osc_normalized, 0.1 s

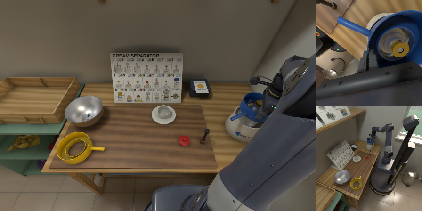R 396 -266 203, -1 1 -100, 89 -45 -1, 3. Base. Head 0 48. Camera 20 153 680, 67 0 -74, 0 -100 0

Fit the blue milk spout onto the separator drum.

[-0.001, -0.004, -0.052, 0.000, 0.000, 0.000, 0.99, 0.000, 0.000, 0.000, 0.000, 0.000]
